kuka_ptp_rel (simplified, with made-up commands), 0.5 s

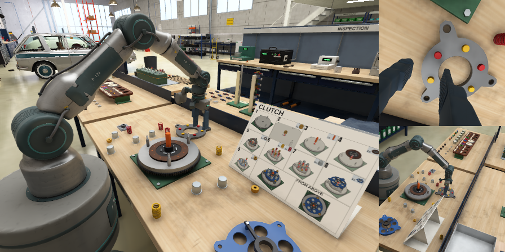R joints -27 46 81 6 54 -6, 598 309 63, -5 6 -100, -49 87 8, 52. Torso joints 130. Base. Camera 273 -587 494, 28 86 -42, 95 -31 -1

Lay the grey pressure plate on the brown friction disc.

PTP_REL {A1 -0.11, A2 0.92, A3 -0.68, A4 0.09, A5 -0.23, A6 0.16}
